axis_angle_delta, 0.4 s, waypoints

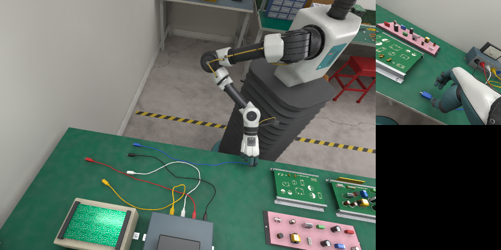R 196 -322 58, 17 15 -97, 82 -57 5, 28, tips 15 25 124, 24 69 125, 6 68 125, -10 40 66, -21 39 60. Base. Camera 441 -851 870, -53 32 -78, 43 90 8

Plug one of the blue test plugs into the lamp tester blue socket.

position: 0.5 0.8 -4.3; rotation: 0.17 -0.30 -0.94 0.1; gripper: 2.9; thumb: 0.0 -0.1 0.0; index: 0.0 0.1 0.0; middle: 0.0 0.0 0.0; little: 0.0 0.0 0.0
